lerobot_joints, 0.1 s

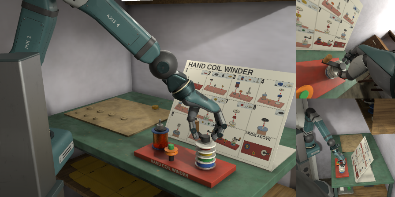R joints 86 13 122 8 0, 113 -500 121, 0 0 -100, 8 -100 0, 35, tips 15 22 124, 24 72 125, 6 72 125. Torso joints 608. Base. Camera -767 -462 495, 95 13 -29, 13 -99 -4
{"j1.pos": 85.7, "j2.pos": 12.9, "j3.pos": 122.2, "j4.pos": 8.0, "j5.pos": -0.1, "grip.pos": 36, "thumb_x.pos": 15.0, "thumb_y.pos": 21.8, "thumb_z.pos": 124.3, "index_x.pos": 23.9, "index_y.pos": 71.6, "index_z.pos": 124.9, "middle_x.pos": 6.5, "middle_y.pos": 71.9, "middle_z.pos": 125.1, "t1.pos": 607.7, "forward.pos": 0.0, "left.pos": 0.0, "turn_left.pos": 0.0}

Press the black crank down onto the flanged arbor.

{"j1.pos": 85.7, "j2.pos": 12.1, "j3.pos": 120.2, "j4.pos": 11.2, "j5.pos": -0.1, "grip.pos": 33, "thumb_x.pos": 15.0, "thumb_y.pos": 24.8, "thumb_z.pos": 124.3, "index_x.pos": 23.9, "index_y.pos": 68.6, "index_z.pos": 124.9, "middle_x.pos": 6.5, "middle_y.pos": 68.9, "middle_z.pos": 125.1, "t1.pos": 607.7, "forward.pos": 0.0, "left.pos": 0.0, "turn_left.pos": 0.0}
